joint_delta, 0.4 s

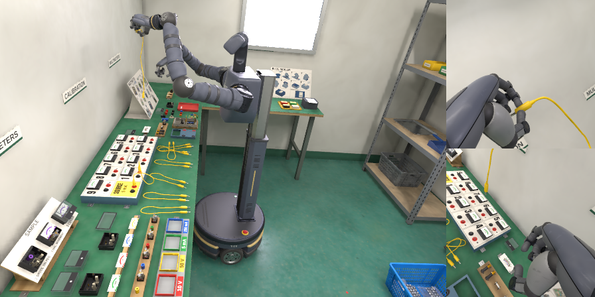R joints 69 63 -35 116 90 -89 30, 471 -248 377, -8 19 -98, 93 38 0, 14, tips 17 27 106, 17 67 107, 6 44 74, -10 40 66, -21 39 60. L joints 106 25 -46 86 64 -73 37, 591 43 678, 49 -44 -75, -72 29 -63, 0, tips 18 -36 105, 19 -56 107, 7 -45 63, -11 -43 56, -22 -42 51. Torso joints 717. Base. Camera 378 1581 902, -15 -86 -49, -99 13 9

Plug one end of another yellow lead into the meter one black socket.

R499501500500500501500501t500499500i500500500m500500499r500500499l499500500 L500500500500500500501500t504482490i504519486m500500500r500501500l501500500 B500500512
